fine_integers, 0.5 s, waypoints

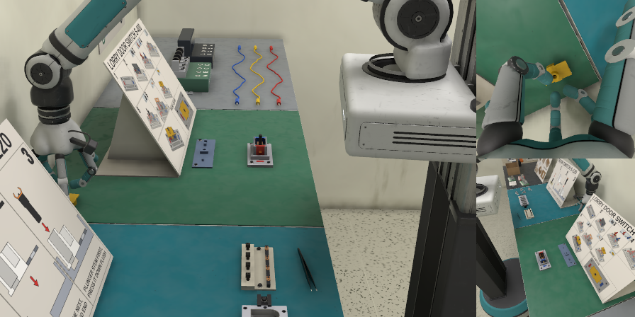R 706 37 861, 0 0 -100, 99 11 0, 24, tips 0 -20 132, 112 -37 130, 12 16 132, -12 16 132, -113 -37 129. Camera 233 1071 1442, 10 -90 -43, -99 -12 1
70630,3662,86058,-20939,-23389,-17,2437,0,-2025,13208,11236,-3680,12958,1204,1607,13213,-1222,1611,13232,-11279,-3696,12914

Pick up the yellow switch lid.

70619,3512,83090,-20940,-23393,-21,2426,0,-2030,13202,11157,-3609,13030,1184,1578,13209,-1234,1616,13227,-11282,-3705,12935
